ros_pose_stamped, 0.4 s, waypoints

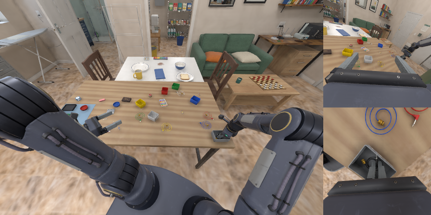R 542 -209 18, 7 12 -99, 94 -35 3, 6. L 256 397 258, 90 -40 -15, -36 -90 26, 110. Base. Camera 44 32 718, 61 27 -75, 40 -92 0
right_pose: {position: {x: 0.5418, y: -0.2090, z: 0.0183}, orientation: {x: -0.819, y: -0.570, z: -0.064, w: 0.028}}
right_gripper: {position: 0.0058}
left_pose: {position: {x: 0.2557, y: 0.3971, z: 0.2575}, orientation: {x: 0.756, y: -0.057, z: 0.614, w: 0.219}}
left_gripper: {position: 0.1100}
base: {forward: 0.0000, left: 0.0000, turn_left: 0.000}

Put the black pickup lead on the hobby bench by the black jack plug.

right_pose: {position: {x: 0.5251, y: -0.1917, z: 0.1728}, orientation: {x: -0.825, y: -0.538, z: -0.154, w: 0.083}}
right_gripper: {position: 0.0003}
left_pose: {position: {x: 0.2556, y: 0.3968, z: 0.2576}, orientation: {x: 0.756, y: -0.057, z: 0.614, w: 0.219}}
base: {forward: 0.0001, left: 0.0000, turn_left: 0.000}
